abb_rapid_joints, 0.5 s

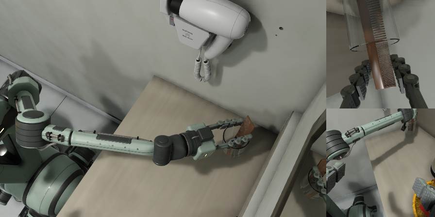R joints 97 47 -35 94 -55 89 14, 462 -117 288, 15 87 -47, 86 -35 -37, 116. L joints 129 -23 137 64 -14 32 -114, 800 393 142, 57 74 -36, -79 61 1, 39. Torso joints 150. Camera 863 12 1050, -29 33 -90, 85 51 -8
T_ROB_R: MoveAbsJ [97.4,47.0,-34.7,93.5,-54.8,89.3,13.7], vmax, fine, tool0;
T_ROB_R: g_MoveTo 116.0;
T_ROB_L: MoveAbsJ [129.0,-22.8,137.2,63.8,-13.6,31.9,-114.5], vmax, fine, tool0;
T_ROB_L: g_MoveTo 38.5;
Set_torso [150.3];

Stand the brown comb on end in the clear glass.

T_ROB_L: g_MoveTo 75.7;
